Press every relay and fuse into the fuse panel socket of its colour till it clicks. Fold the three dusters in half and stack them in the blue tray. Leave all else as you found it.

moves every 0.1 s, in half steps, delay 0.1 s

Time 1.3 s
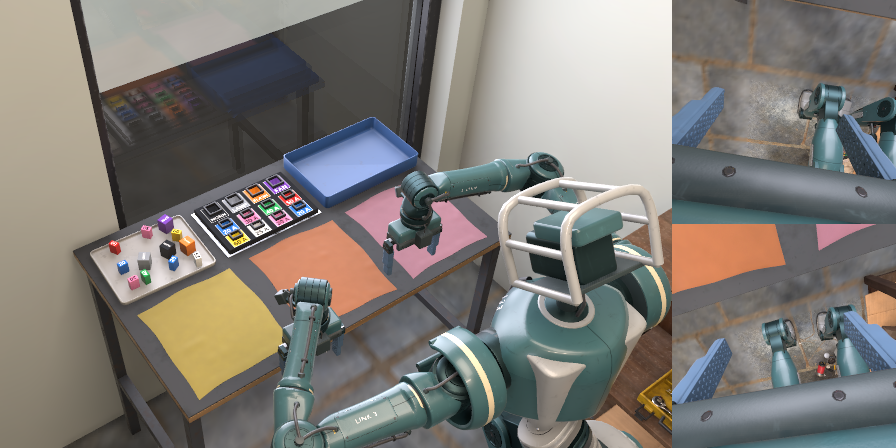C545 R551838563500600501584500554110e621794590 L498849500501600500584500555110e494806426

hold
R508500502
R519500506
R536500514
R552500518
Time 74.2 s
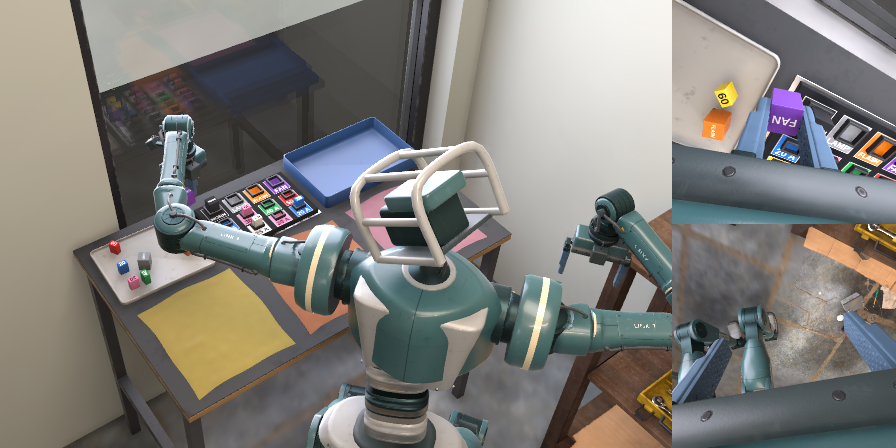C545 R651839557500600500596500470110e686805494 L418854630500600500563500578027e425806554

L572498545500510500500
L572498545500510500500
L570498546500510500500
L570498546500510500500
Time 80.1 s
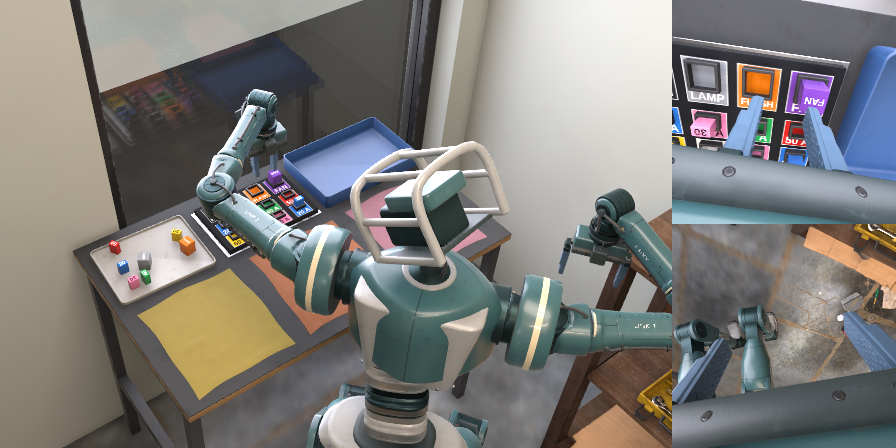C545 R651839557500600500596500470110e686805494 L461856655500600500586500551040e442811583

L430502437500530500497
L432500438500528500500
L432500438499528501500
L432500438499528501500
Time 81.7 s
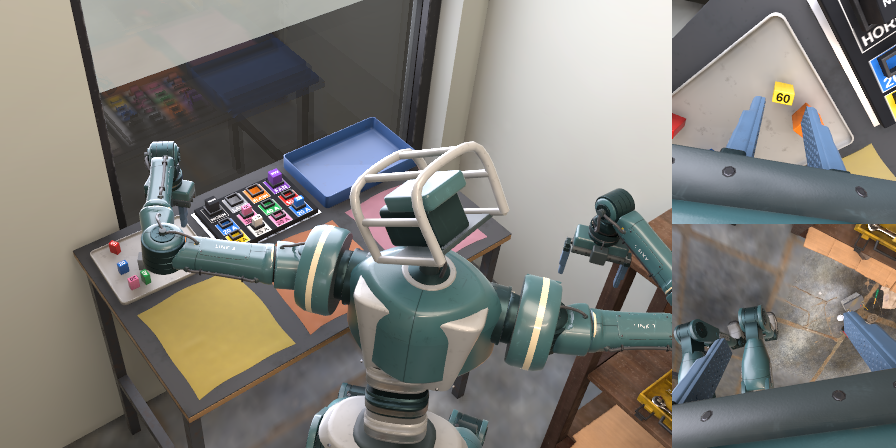C545 R651839557500600500596500470110e686805494 L410860610500600500598500480037e422802536

L500500500
hold
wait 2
L500504500
L501510501
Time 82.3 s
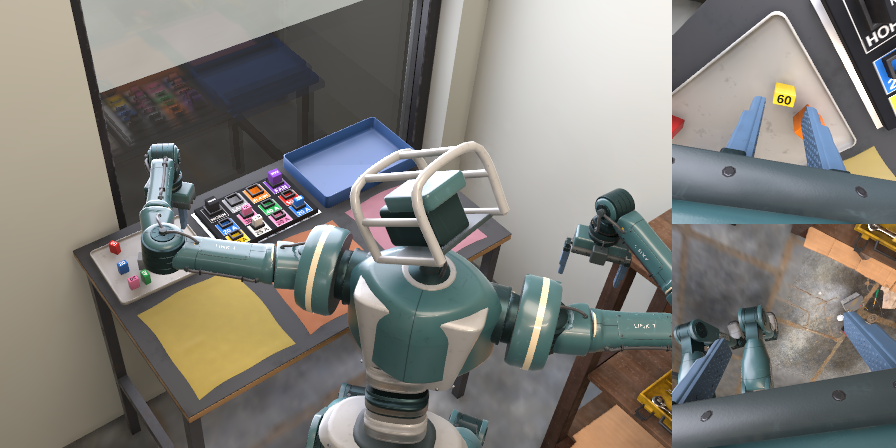C545 R651839557500600500596500470110e686805494 L410861610500600500598500481037e422802536

L503516500
L503518500499500501500
L500522500
L500526500
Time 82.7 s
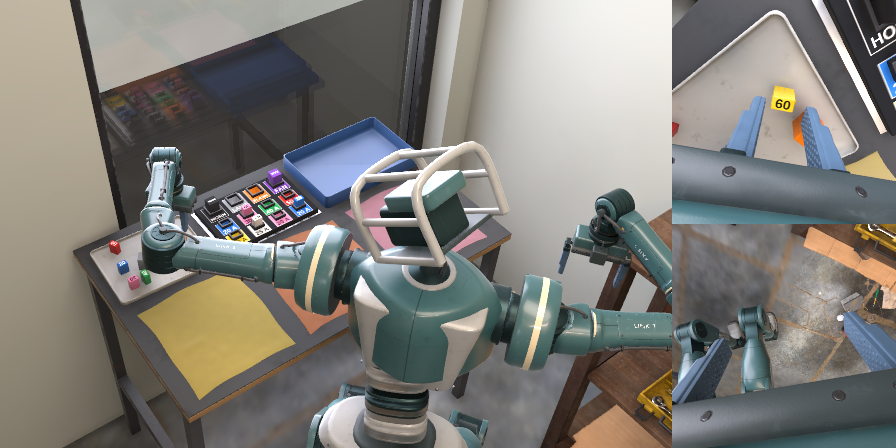C545 R651839557500600500596500470110e686805494 L411864610499600500598500481037e422802536

L500524500
L500520500
L500516500
L500512500
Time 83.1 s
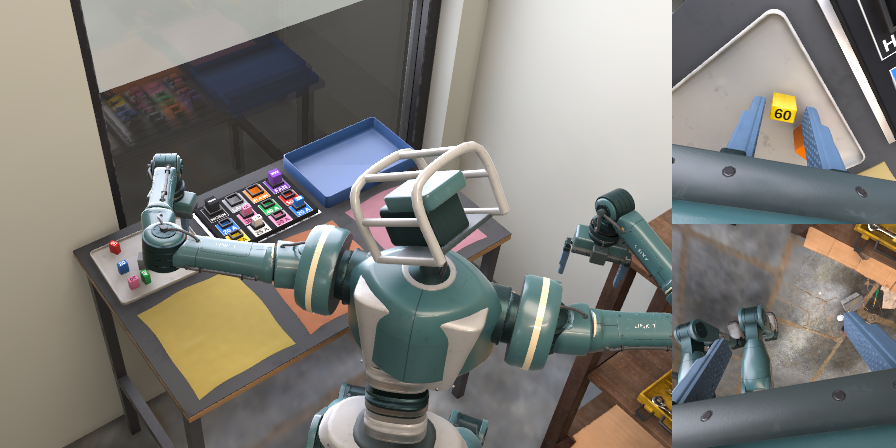C545 R651839557500600500596500470110e686805494 L410869610499600500598501481037e422802537

hold
hold
hold
L500500500500500500463
hold
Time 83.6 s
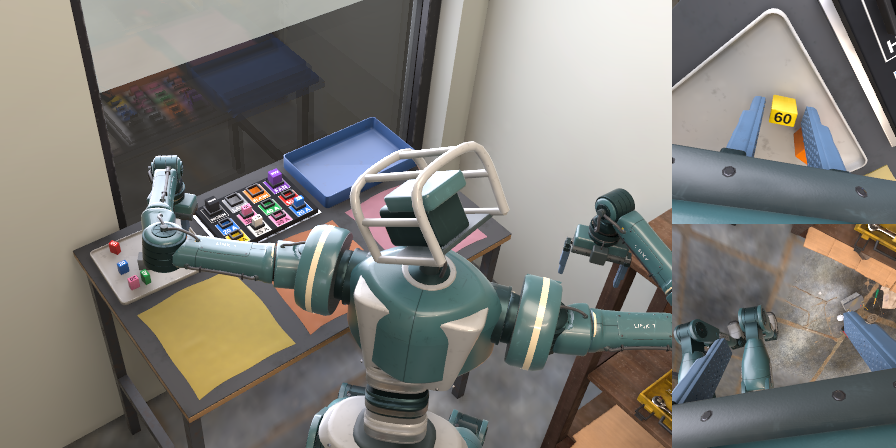C545 R651839557500600500596500470110e686805494 L410870610499600500598501481037e422802537

hold
hold
hold
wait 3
L500488500
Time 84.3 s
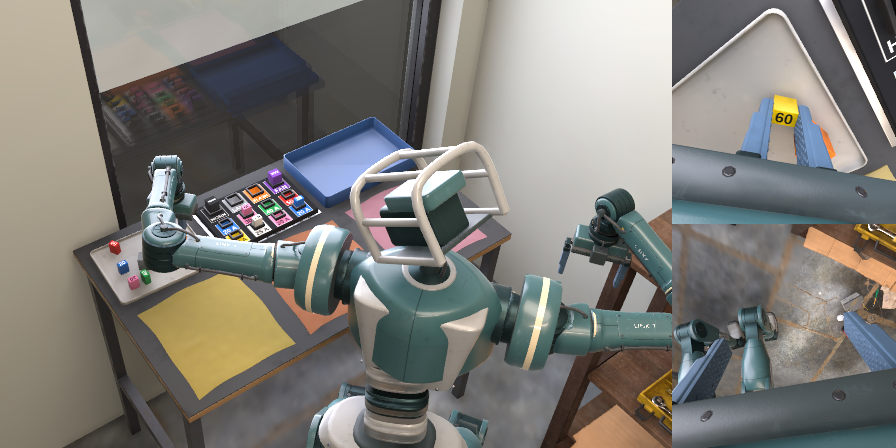C545 R651839557500600500596500470110e686805494 L410870610499600500598501481022e422802537

L500474500
L500458500
L501446499500498500500
L510440499500492500500
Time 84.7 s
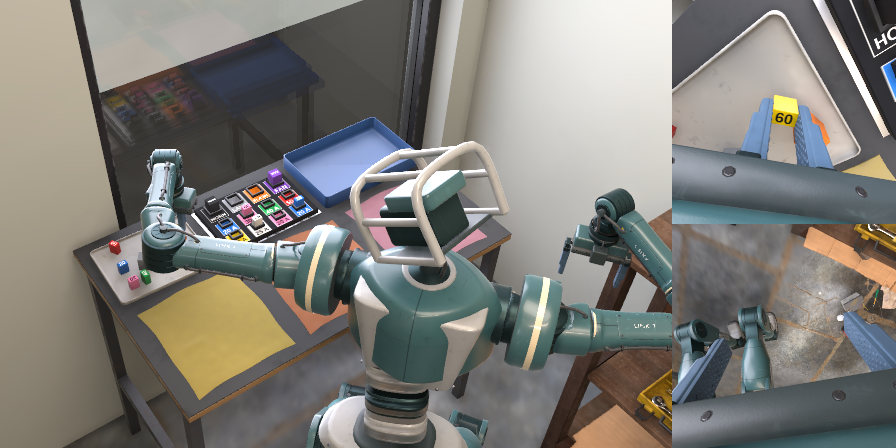C545 R651839557500600500596500470110e686805494 L411863610499600500598501481022e422802536

L521444499500486500500
L533466502500478500500
L540488501499474499500
L545498501499472499500e500504500
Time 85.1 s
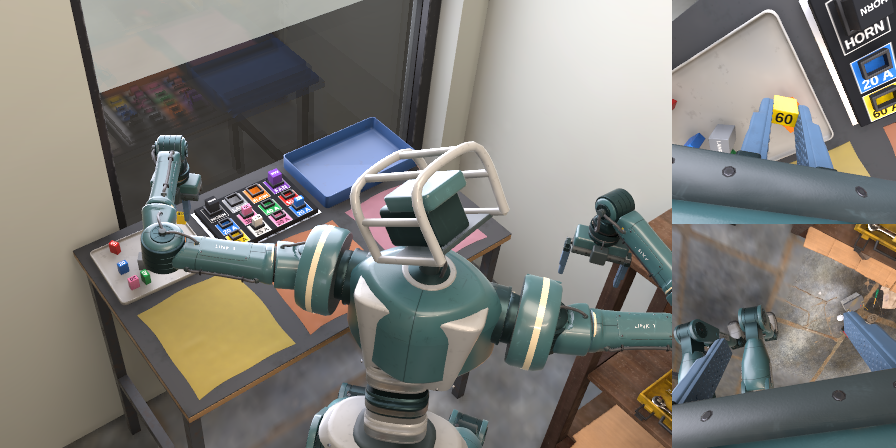C545 R651839557500600500596500470110e686805494 L416854610499600500600501493022e422801535

L545500501500472500500e499510499
L544498502500472500500e500504500
L544498502499472499500e500500503
L544500499499470499500
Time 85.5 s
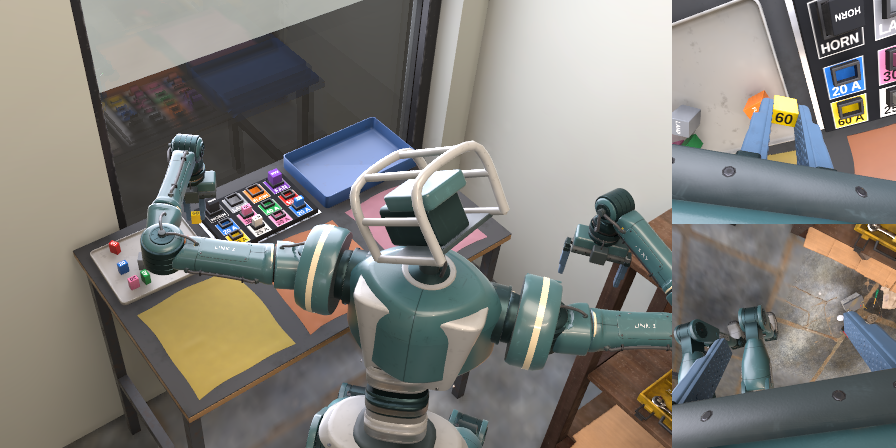C545 R651839557500600500596500470110e686805494 L425854610499600500599501513022e422802535

L545498501501470499500
L544498499500472500500
L544498499500472500500
L544498502500472500500
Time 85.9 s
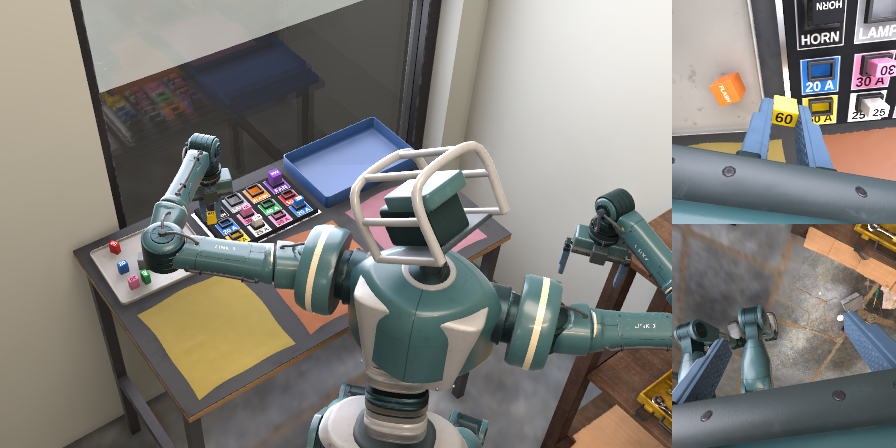C545 R651839557500600500596500470110e686805494 L434853610500600500594500534022e422802536

L544498502500472500500
L545500501499472499500
L542502501500472497500
L534518500501478499500
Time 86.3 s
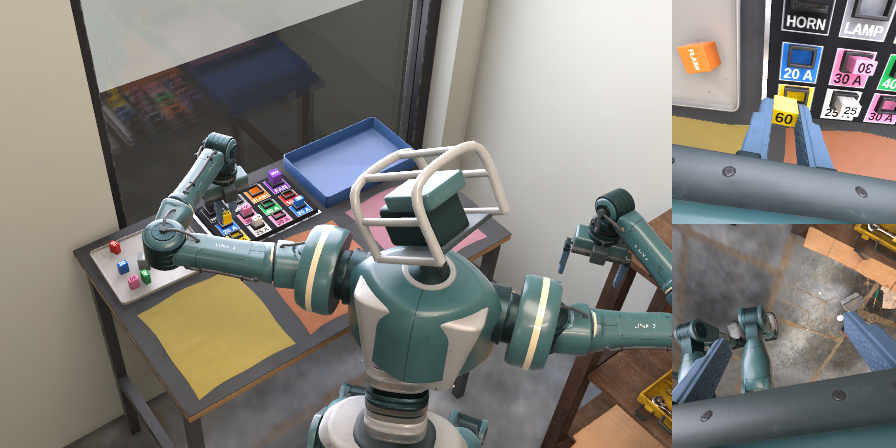C545 R651839557500600500596500470110e686805494 L444853611500600499585500552022e422802539

L525536500500484500500
L514540500
L504532501
L500516500
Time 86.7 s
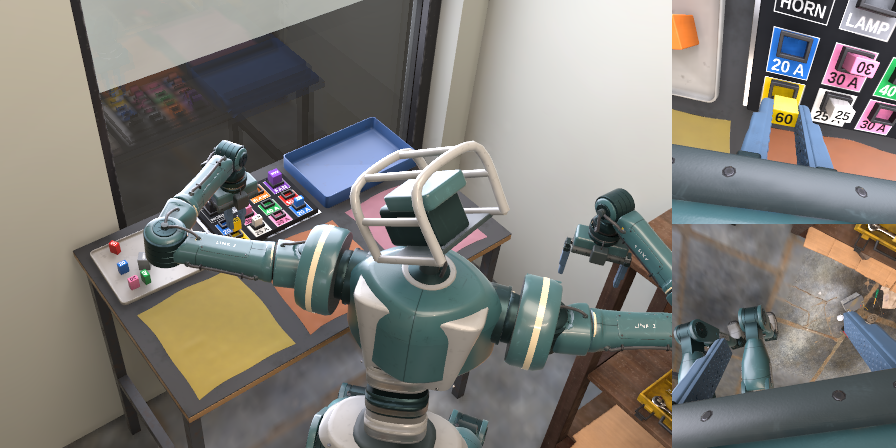C545 R651839557500600500596500470110e686805494 L448860611500600499580500561022e423802540

hold
L499500499
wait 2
L500502500500498500500
L499504499
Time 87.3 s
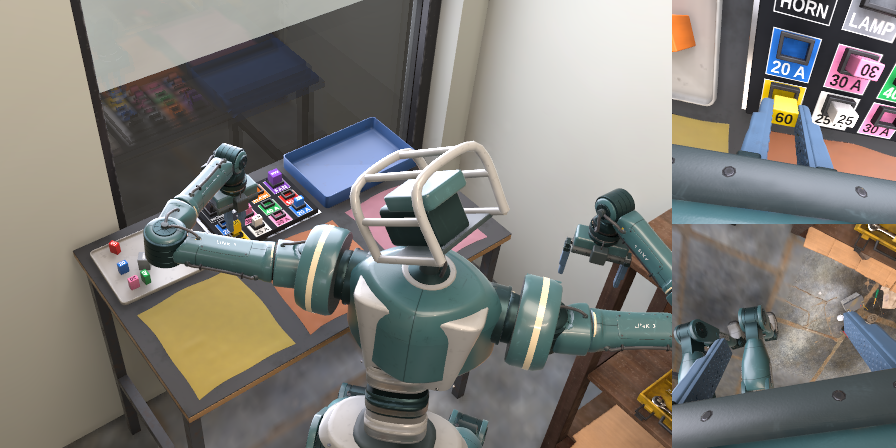C545 R651839557500600500596500470110e686805494 L448861611500600500580500560022e423802540

L499506499500498500500
L497506500
hold
hold
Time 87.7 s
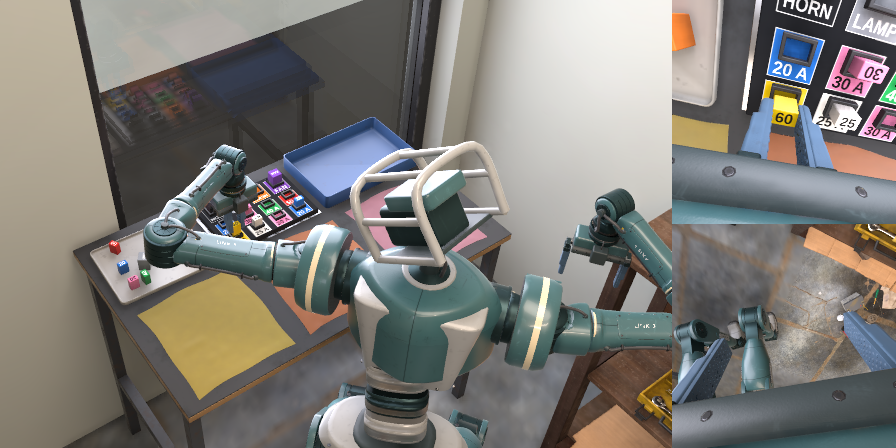C545 R651839557500600500596500470110e686805494 L448862611500600500579500561022e423802540

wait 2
L501502501
L501504501
L500508500
L500508500
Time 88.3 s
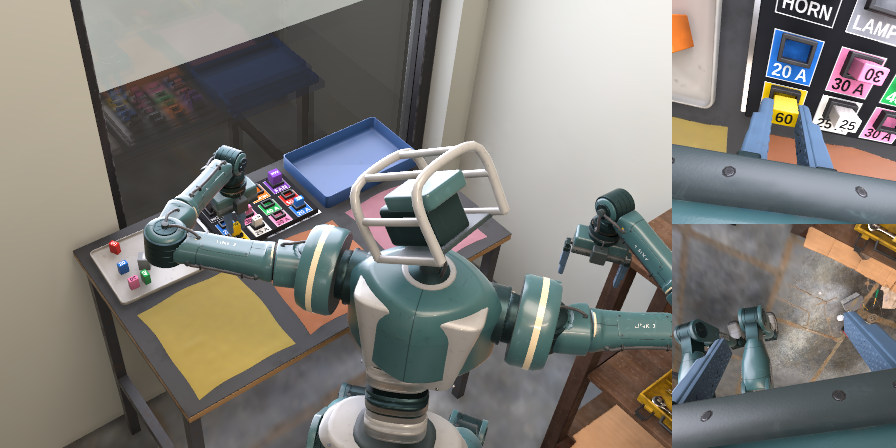C545 R651839557500600500596500470110e686805494 L448863611500600500579500561022e423802540

L500510500
L501510499
L501512499
L501514499
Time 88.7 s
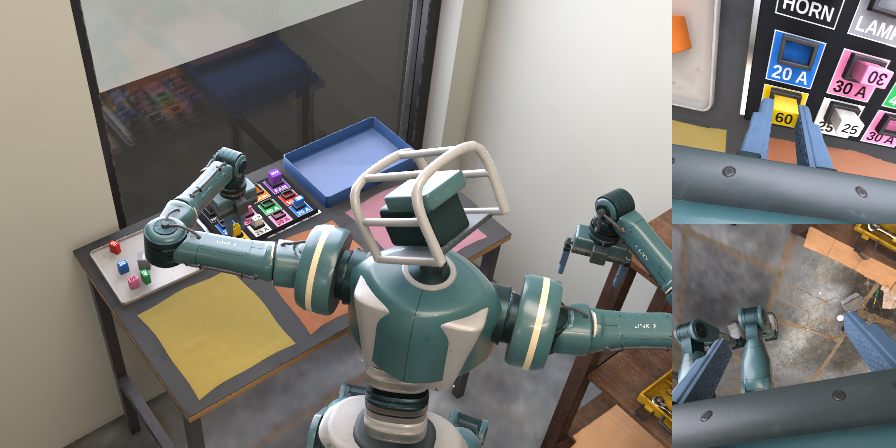C545 R651839557500600500596500470110e686805494 L448864611500600500579500562022e423802540

L501518499
L501518499
L501520499
L501518499
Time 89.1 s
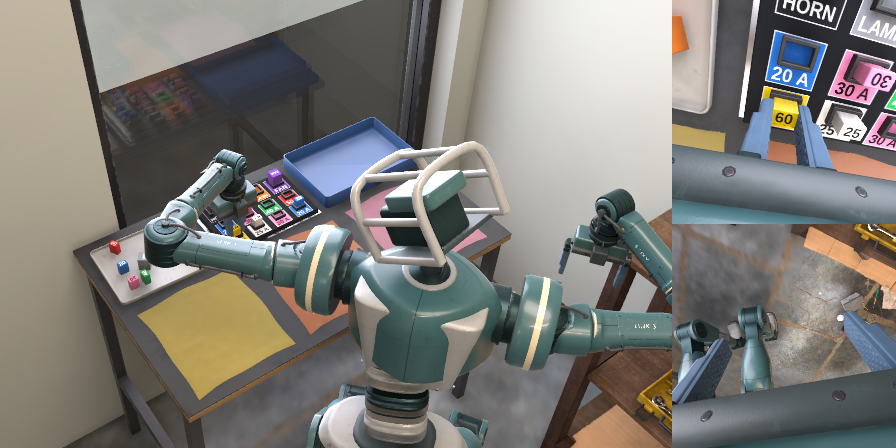C545 R651839557500600500596500470110e686805493 L448866611500600500579500562022e423802540

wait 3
L501510499
L501506499
L501502499
L501498499
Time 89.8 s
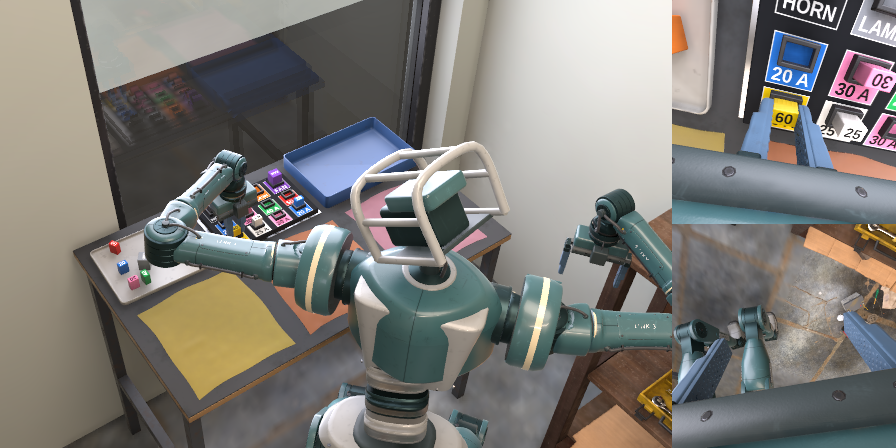C545 R651839557500600500596500470110e686805493 L448866611500600500579500562022e423802540

L501494499
L501492499
L501490499
hold
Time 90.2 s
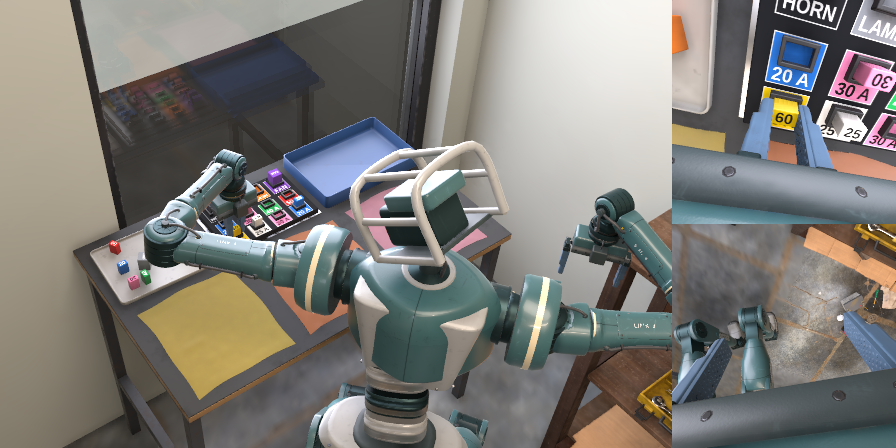C545 R651839557500600500596500470110e686805494 L448866611500600500579500561022e423802540

hold
hold
L501500499
L501504499
L501508499
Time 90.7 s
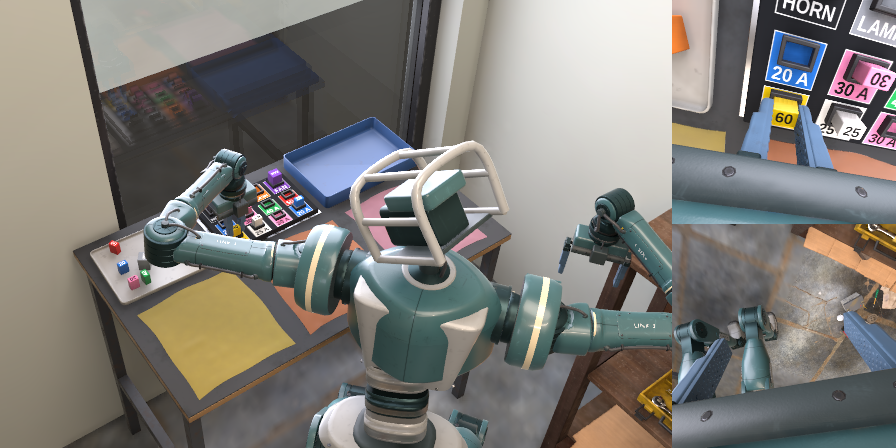C545 R651839557500600500596500470110e686805494 L448865611500600500579500561022e423802540

L503514497
L503516497
L503516497
L503518497
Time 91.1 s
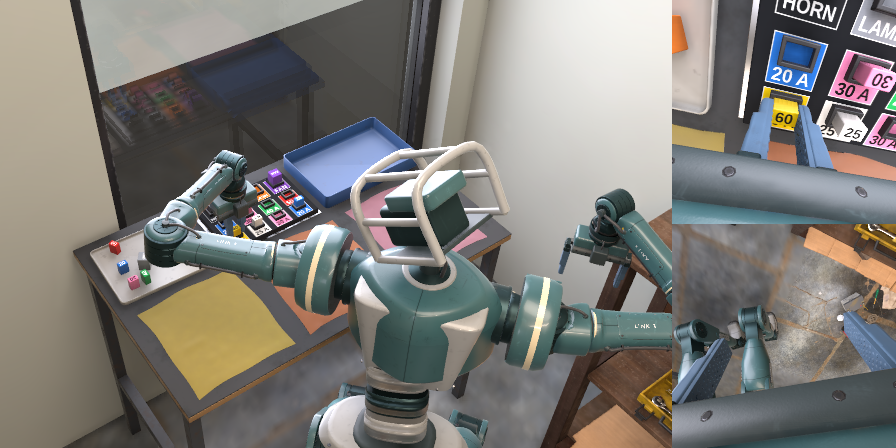C545 R651839557500600500596500470110e686805494 L448866611500600501579500562022e423802540

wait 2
L503514497
L503510497
L503506497
L503502497499500499500
L503498497
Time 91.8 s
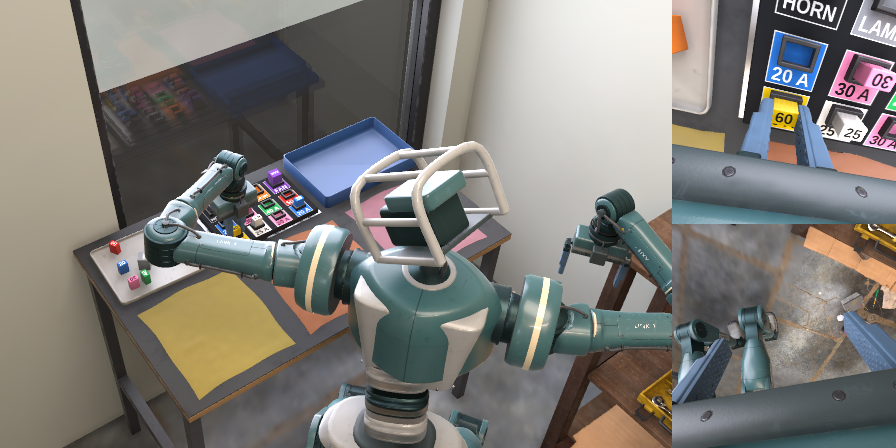C545 R651839557500600500596500470110e686805493 L448866611500600500579500562022e423802540

L503494497
hold
L503494497
hold
hold
L501498499500500500500
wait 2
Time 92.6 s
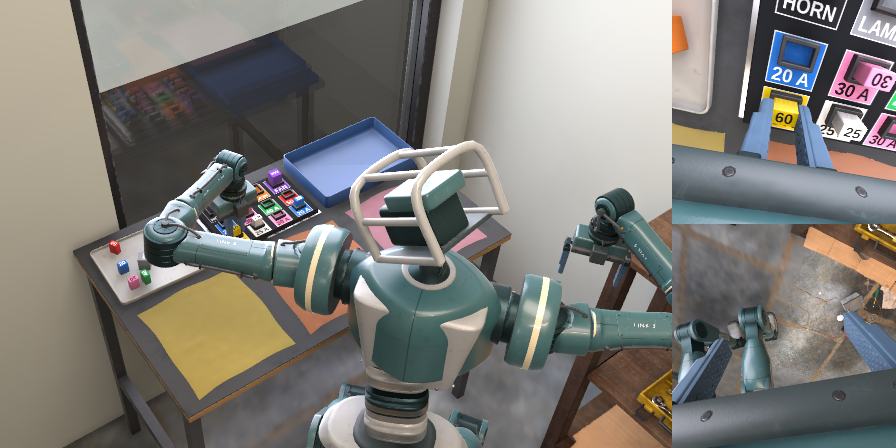C545 R651839557500600500596500470110e686805494 L448866611500600501579500562022e423802540

hold
L500500500500500500500
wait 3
L500500500500500500513
hold
hold
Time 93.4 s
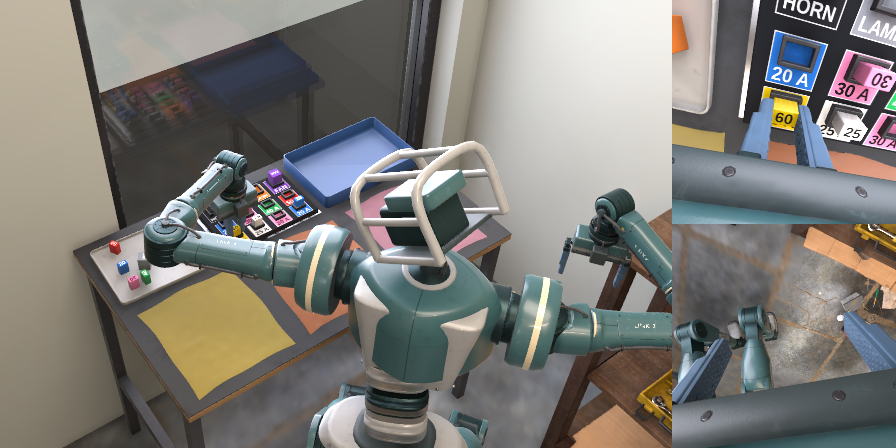C545 R651839557500600500596500470110e686805494 L448866611499600501579500562023e423802540

hold
hold
hold
L501484499499500499500
L503468497
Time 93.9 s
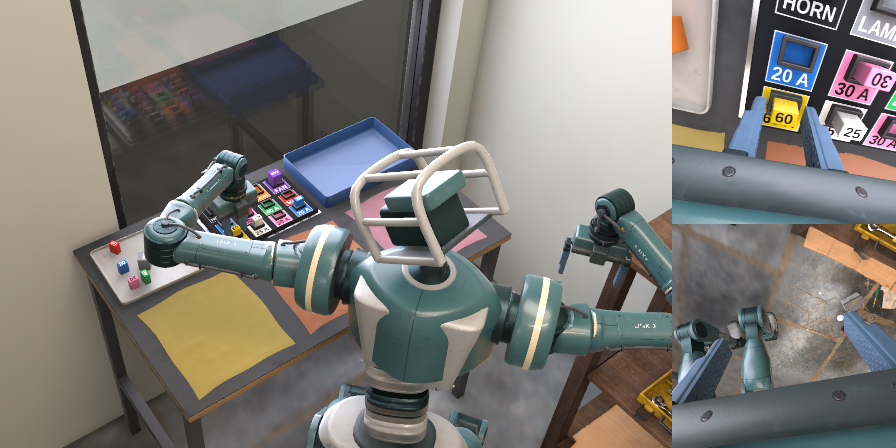C545 R651839557500600500596500470110e686805494 L448866611499600501579500562035e423802540

L497452497499504499500
L493448496500510500500
L486462494500518500500
L480484494500526500500
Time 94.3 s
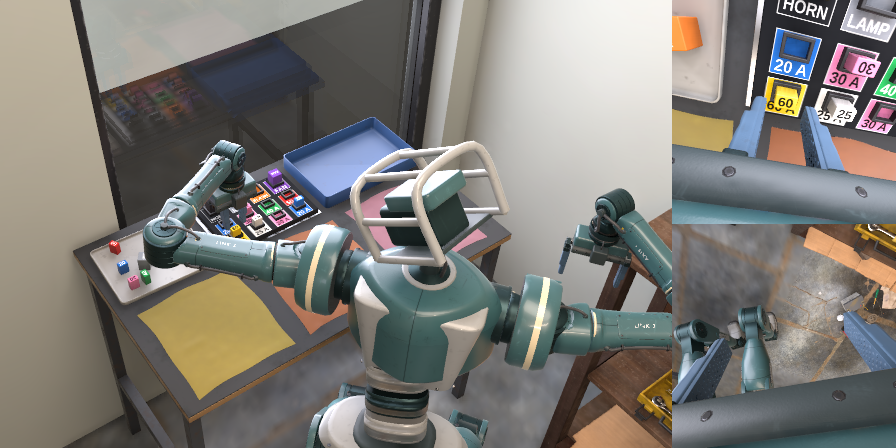C545 R651839557500600500596500470110e686805494 L447857610500600500581499559035e422801539

L477498494500530500500
L477500491499532501500
L477500491499532501500
L476500493500532500500
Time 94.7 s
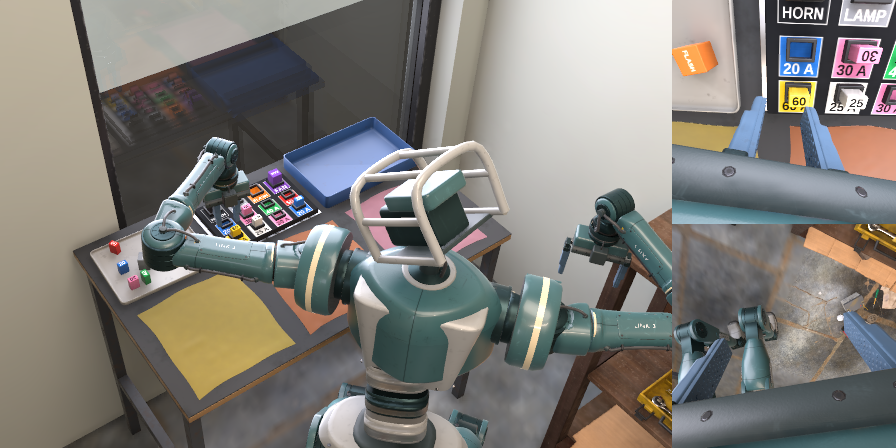C545 R651839557500600500596500470110e686805494 L443855609500600500591500541035e422801536

L476502493499530499500
L479502493500530500503
L477500491500532500500
L476500493500532500500
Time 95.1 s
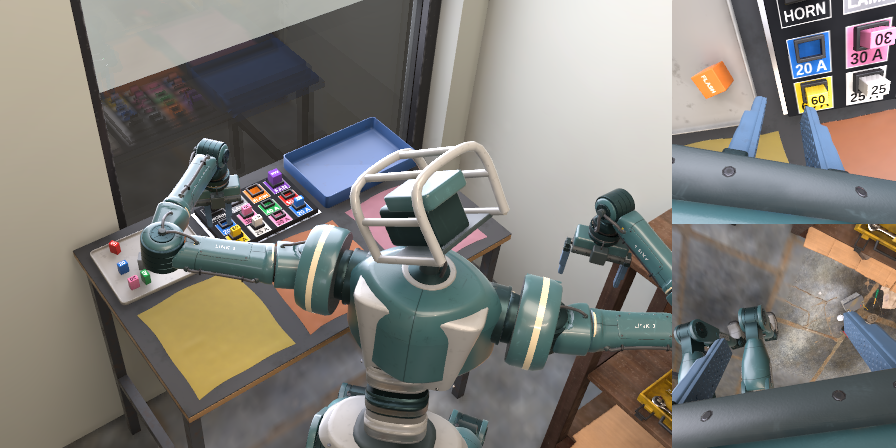C545 R651839557500600500596500470110e686805494 L438855607501600500598500520036e422800534

L476500493500530500500e499506487
L477500494500530500500
L476500493500532500500
L477502491500532500500
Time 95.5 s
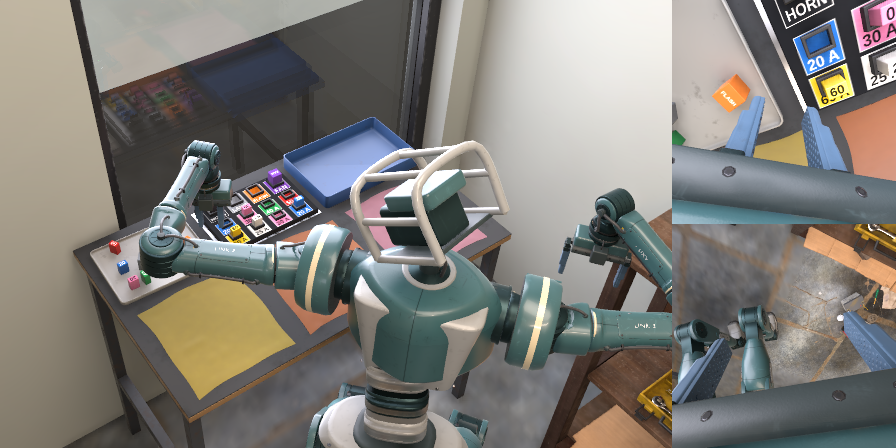C545 R651839557500600500596500470110e686805493 L433855606501600500600499497038e422800531

L477500491500532500500
L477500494500530500500
L476500493500530500500
L477500491500532500500
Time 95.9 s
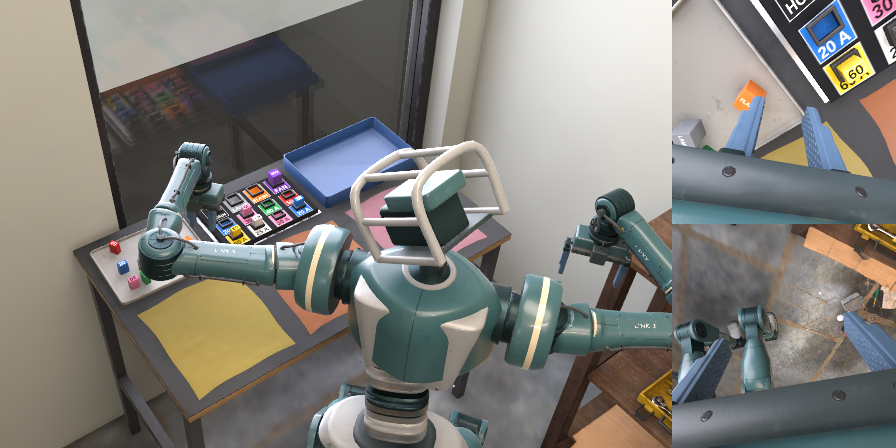C545 R651839557500600500596500470110e686805493 L428855604501600499597499474038e422800529

L477500491500532500500
L477500494500532500500
L477500494500530500500
L477502491500530500500
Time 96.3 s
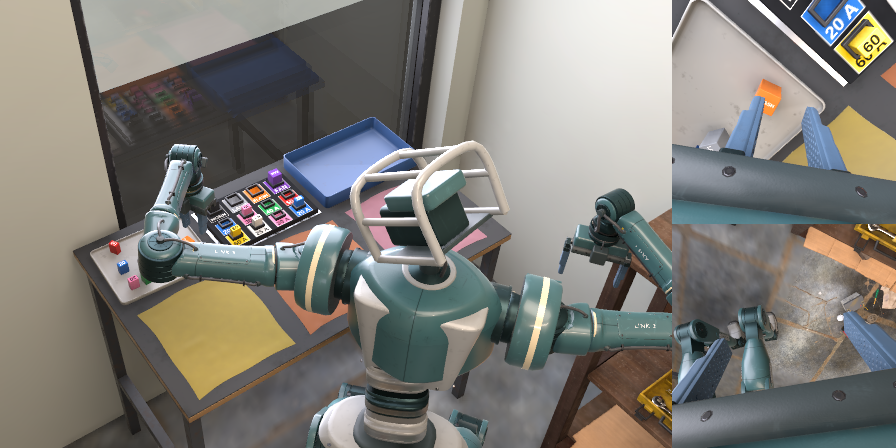C545 R651839557500600500596500470110e686805493 L424855602501600499588499452038e422799527

L479508493500528500500
L483514494500524500500
L489522497500514500500
L496526499500506500500
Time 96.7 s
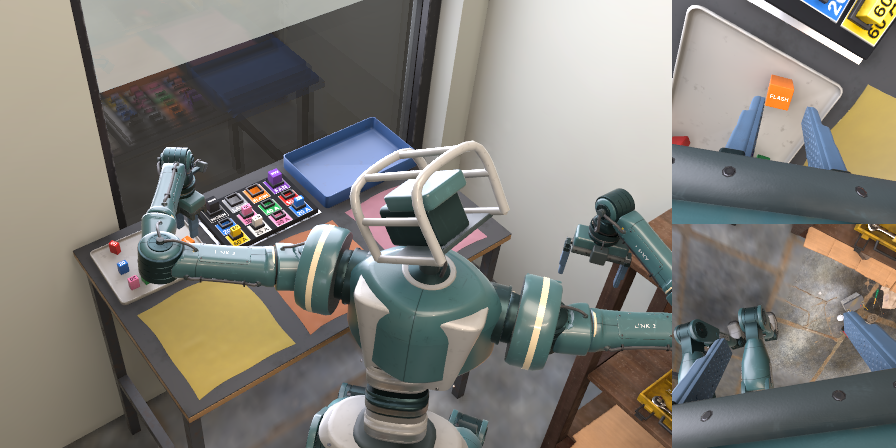C545 R651839557500600500596500470110e686805493 L419857601501600499577499436038e422799526

L500518500
hold
hold
hold
L500504500501500501500
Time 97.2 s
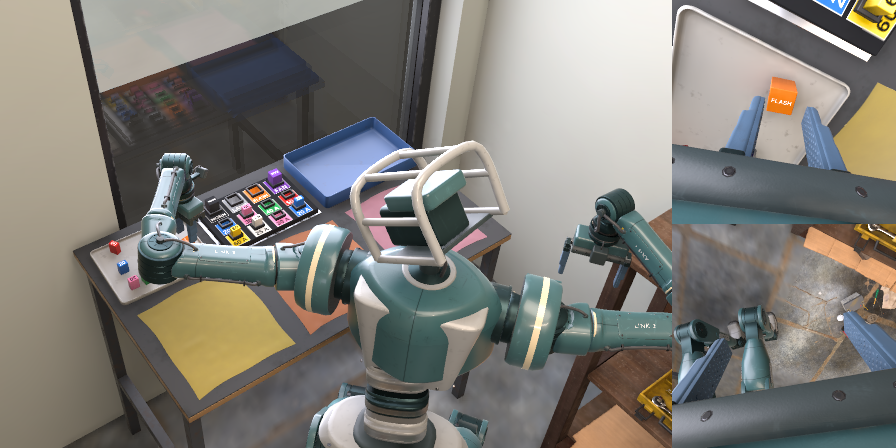C545 R651839557500600500596500470110e686805493 L419860601501600499575498434038e422799526

L497508500
L497514500501498501500
L499518501
L500524500
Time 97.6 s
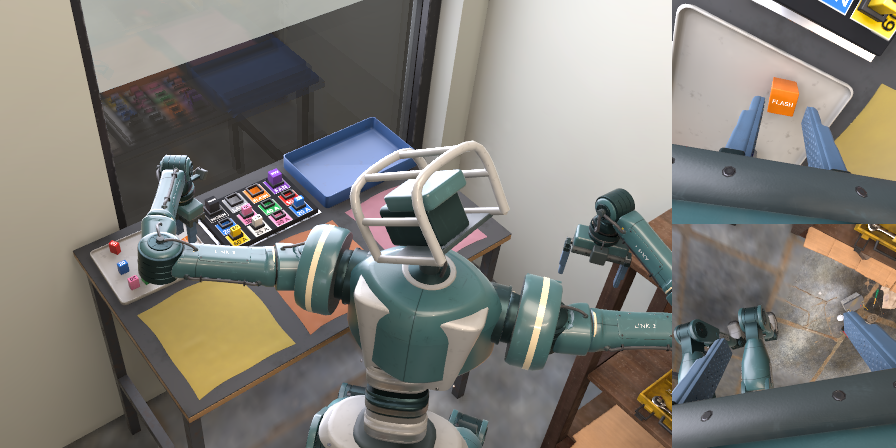C545 R651839557500600500596500470110e686805493 L418862600500600499575500434038e422799526

L500526500e499510501
L499524501503500500500
L500520503
L500516500
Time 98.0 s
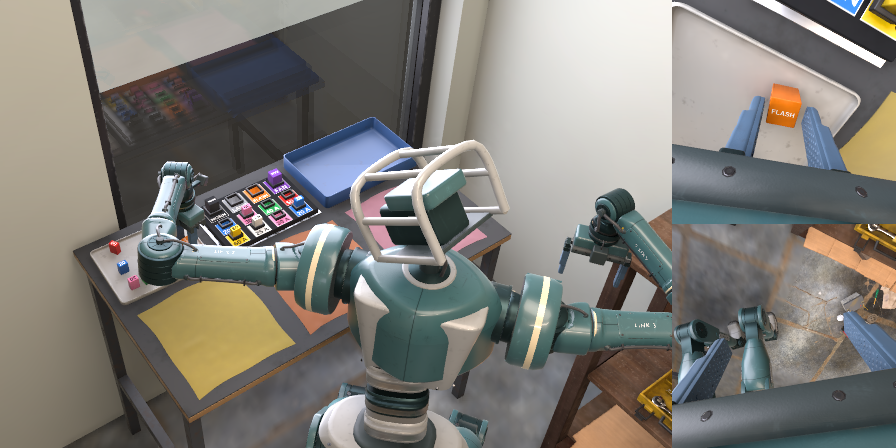C545 R651839557500600500596500470110e686804493 L418867601500600500575500434038e422800526

L500512500
L500506500
hold
hold
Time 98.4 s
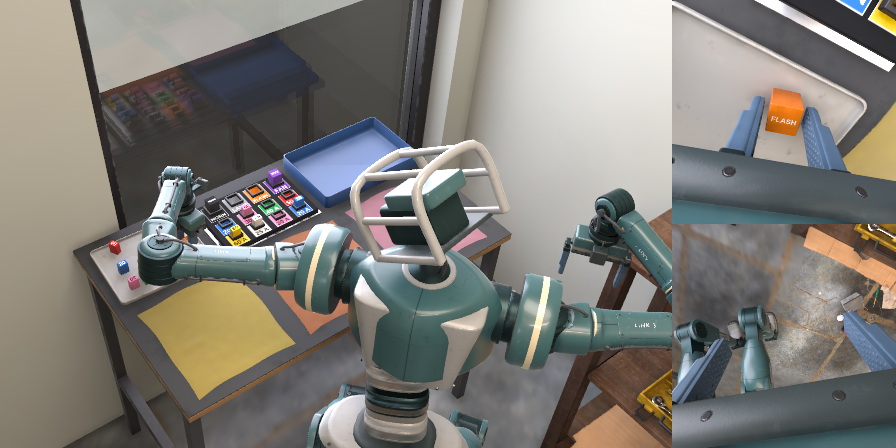C545 R651839557500600500596500470110e686804493 L418869601500600501575501434038e422800526

L500500500500500500462
hold
hold
hold
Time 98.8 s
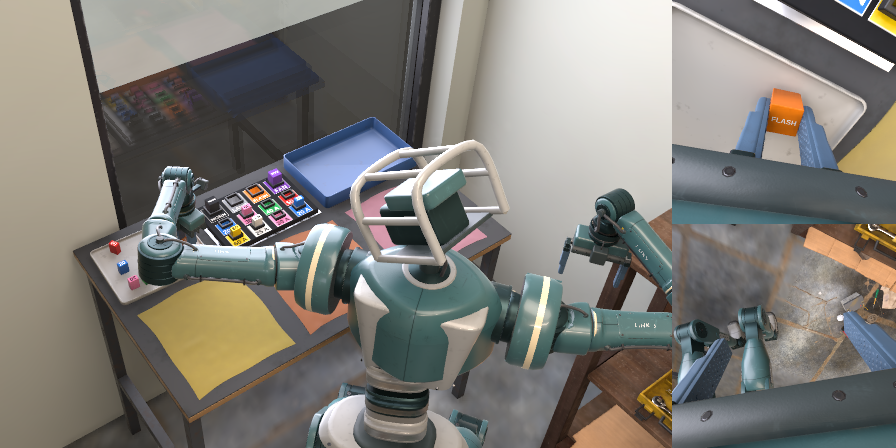C545 R651839557500600500596500470110e686804493 L418869601500600501575501434027e422800526

hold
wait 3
L500486500
L500472500
L500454500
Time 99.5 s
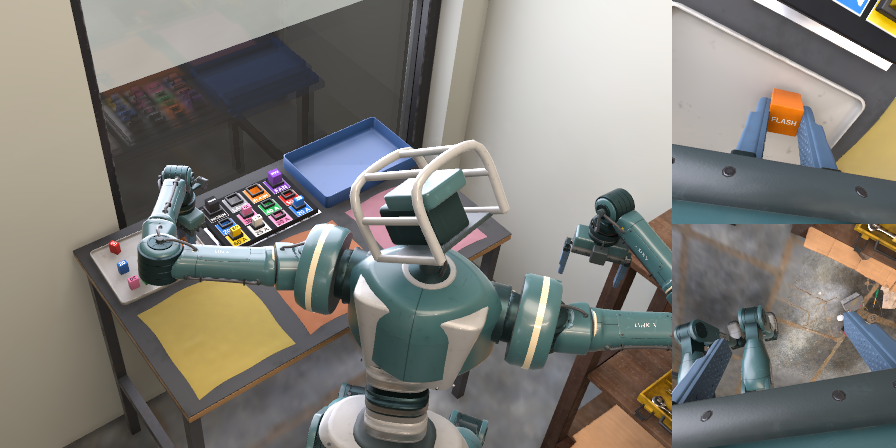C545 R651839557500600500596500470110e686804493 L418867601500600501575501434027e422800526

L501442501500498500500
L508442511500490500500
L518452524499482499500
L525474534497476500500
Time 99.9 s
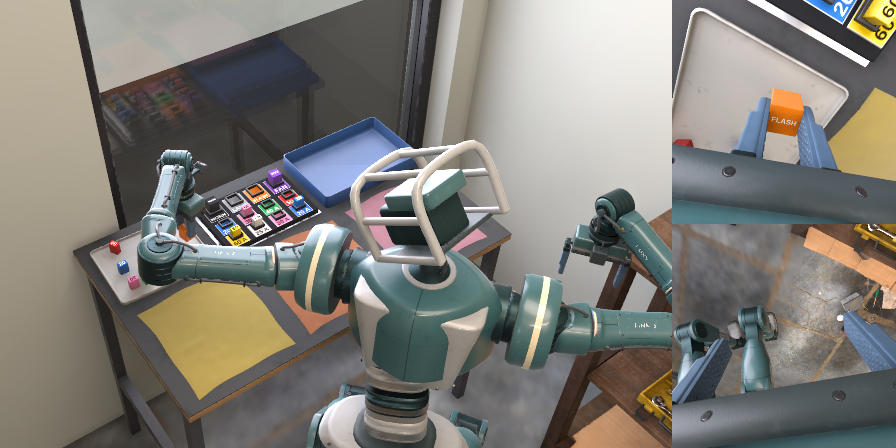C545 R651839557500600500596500470110e686804493 L419856602500600501578501438027e422799526

L529492539499470501500
L531500540500468500500
L529498541500470500500
L528498540500470500500
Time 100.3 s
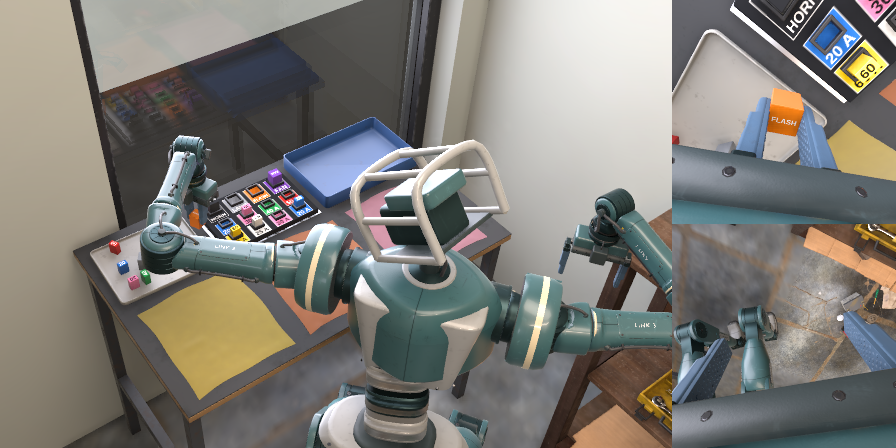C545 R651839557500600500596500470110e686804493 L425854610500600500590500456027e422800534

L529498541500470500500
L531498540501470499500
L531500540500470500500
L529500539500470500500
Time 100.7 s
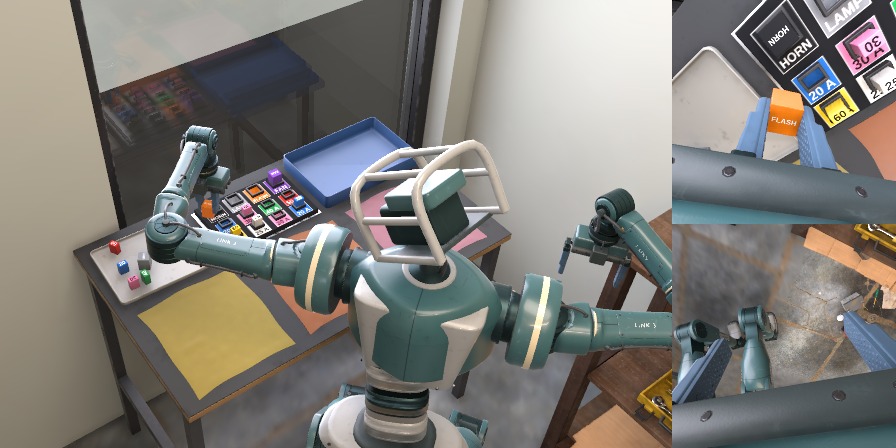C545 R651839557500600500596500470110e686804493 L432854619500600500597500477027e423802543

L529498541500470500500
L529498541500470500500
L531498540500470500500
L531500540500470500500
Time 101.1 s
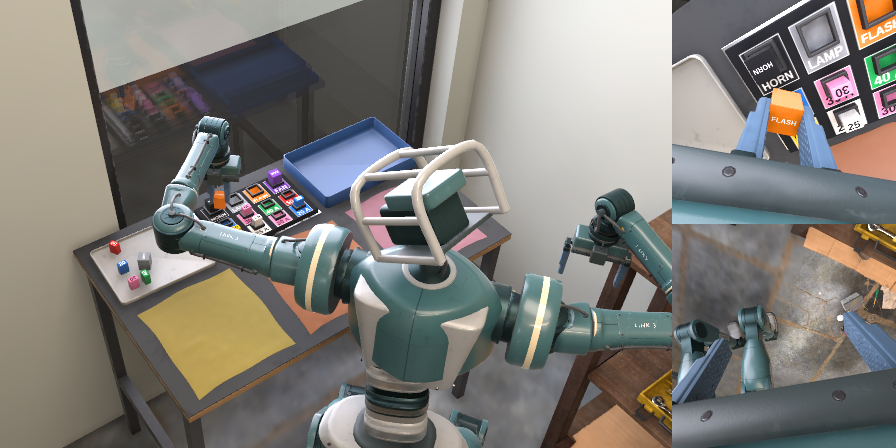C545 R651839557500600500596500470110e686804493 L438854628500600500600500498027e425805553

L528498540500470500500
L529498541500470500500
L529498541500468500500
L531500540500468500500
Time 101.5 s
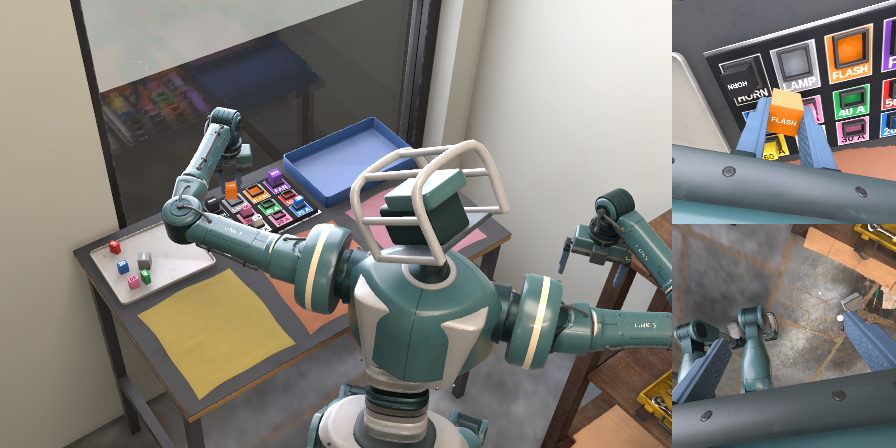C545 R651839557500600500596500470110e686804493 L444854636500600499598500521027e428807562

L529498539501470501500
L531498540503470500500
L531498540501470499500
L529500541500470500500
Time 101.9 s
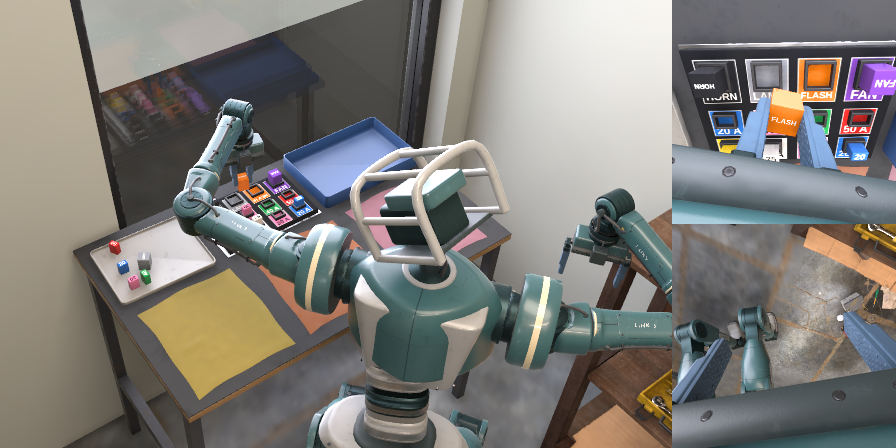C545 R651839557500600500596500470110e686804493 L450853644500600500591500542027e433810571

L528502540500472500500
L524518533500476500500
L517536523500482500500
L508542511
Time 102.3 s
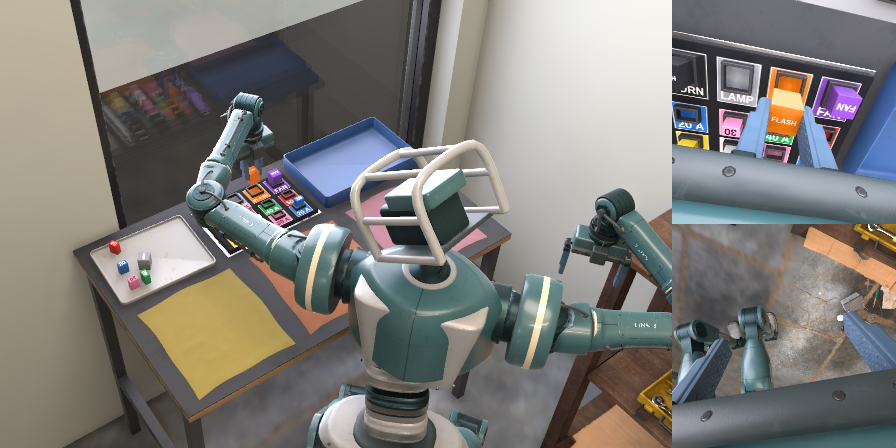C545 R651839557500600500596500470110e686804493 L456856652500600500581500559027e439811579

L503534503
L500518500
hold
hold
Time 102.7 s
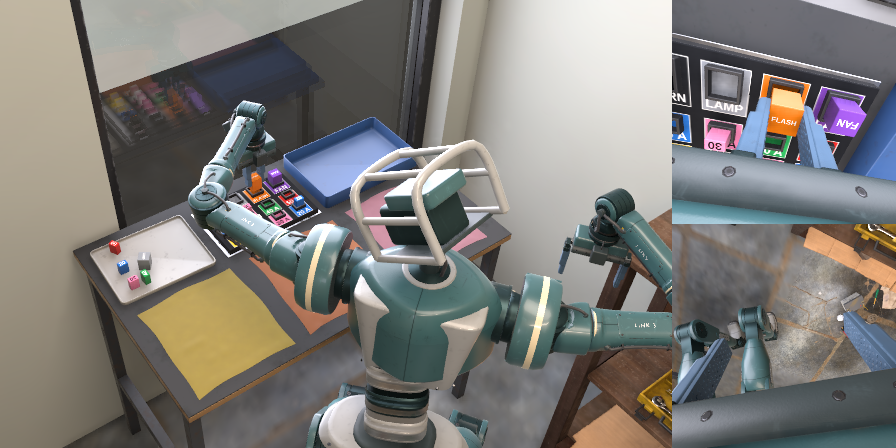C545 R651839557500600500596500470110e686804493 L456862653500600500580500560027e440813580

hold
L500502500
L499504499
L499506499
L500506500
hold
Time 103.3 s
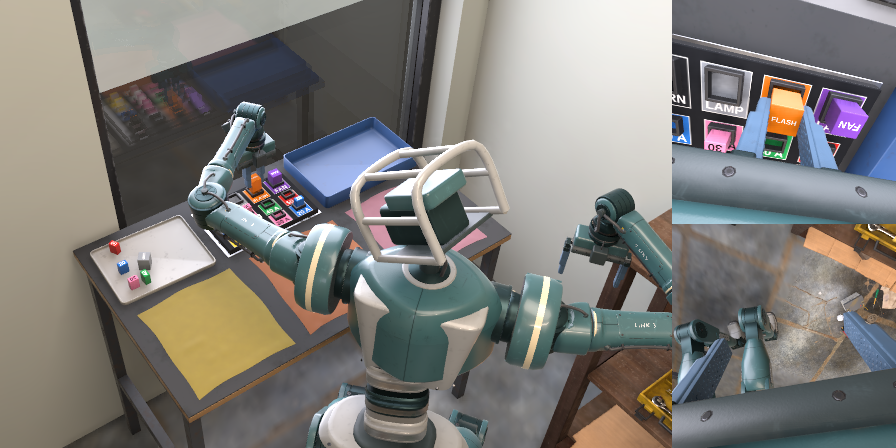C545 R651839557500600500596500470110e686804493 L456863653500600500580500560027e440814580

hold
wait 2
L500500500
L500504500
L500508500
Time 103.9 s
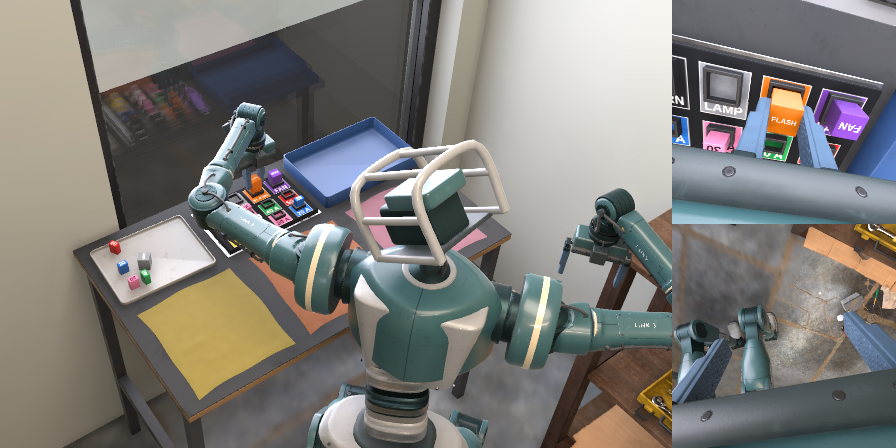C545 R651839557500600500596500470110e686804493 L456863653500600500580500560027e440814580

L500510500
L500510500
L500512500
L500514500
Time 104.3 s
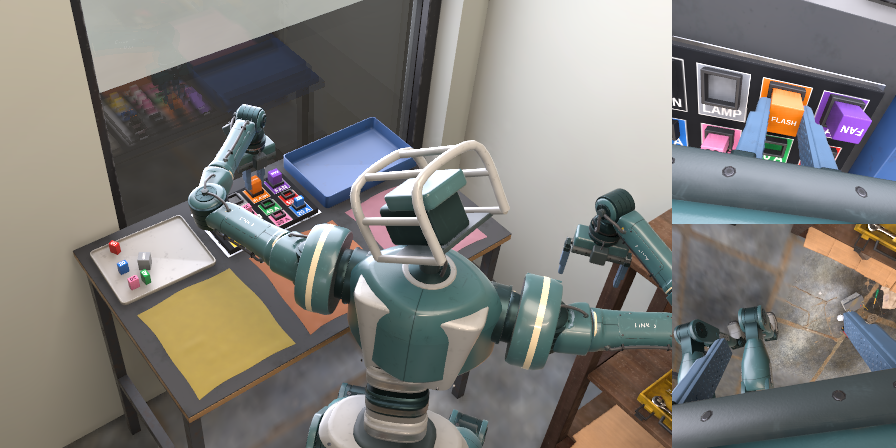C545 R651839557500600500596500470110e686804493 L456864653500600500580500560027e440814580

L500516500
L500518500
L500520500
L500524500
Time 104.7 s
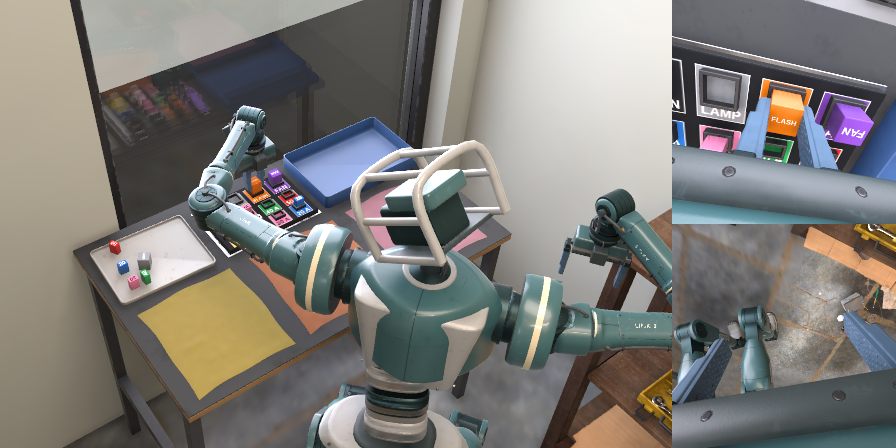C545 R651839557500600500596500470110e686804493 L456866653500600500580500560027e440814580

L500518500
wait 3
L500514500
L500512500
L500508500
L500504500
L500500500
